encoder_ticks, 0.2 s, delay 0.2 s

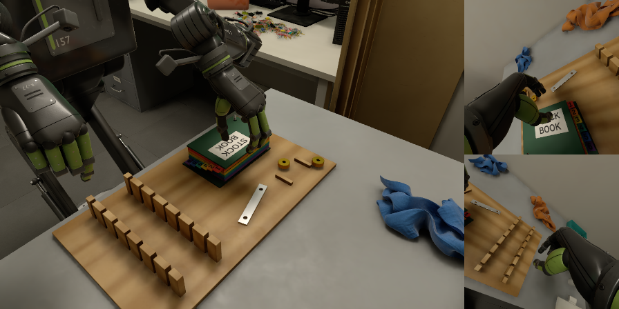R joints 95 63 -80 125 -112 83 -118, 455 -232 978, 0 0 -100, 100 0 0, 7, tips 15 31 125, 16 62 125, 7 44 74, -10 40 66, -22 38 60. L joints 61 16 -55 104 27 -107 65, 520 49 898, 0 -1 -100, -99 -15 0, 44, tips 15 -15 125, 23 -74 126, 6 -74 126, -10 -40 66, -21 -39 60. Torso joints 340. Base. Camera 870 -370 1314, -51 58 -64, 75 66 -1
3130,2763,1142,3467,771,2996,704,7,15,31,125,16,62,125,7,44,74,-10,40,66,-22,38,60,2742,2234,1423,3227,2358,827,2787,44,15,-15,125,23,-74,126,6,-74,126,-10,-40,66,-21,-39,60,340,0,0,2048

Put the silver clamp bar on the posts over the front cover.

3132,2763,1144,3466,774,2998,704,7,15,31,125,16,63,126,7,44,74,-10,41,66,-21,39,59,2792,2181,1390,3106,2352,862,2810,29,15,-24,125,23,-67,125,6,-67,125,-10,-40,66,-21,-39,60,339,0,0,2048
